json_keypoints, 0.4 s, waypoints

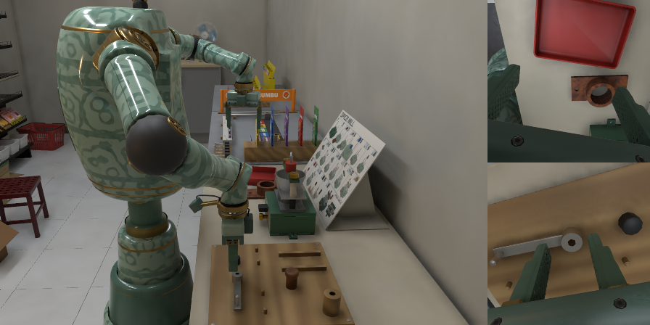R 255 -300 887, 0 0 -100, 3 100 0, 40. L 307 332 1040, 0 0 -100, 97 -26 0, 98. Base. Camera 242 -1132 1431, 4 94 -34, 100 -4 0
{"right": {"points": [255.3, -300.1, 1006.6, 254.3, -330.4, 886.6, 255.9, -270.2, 886.5]}, "left": {"points": [307.4, 331.9, 1160.5, 364.6, 317.0, 1040.5, 250.4, 347.2, 1040.5]}, "base": [0.0, 0.0, 0.000]}

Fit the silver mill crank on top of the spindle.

{"right": {"points": [264.8, -297.9, 968.1, 263.5, -328.2, 848.2, 265.6, -268.1, 848.1]}, "left": {"points": [307.5, 332.0, 1160.4, 364.7, 317.1, 1040.5, 250.5, 347.2, 1040.4]}}
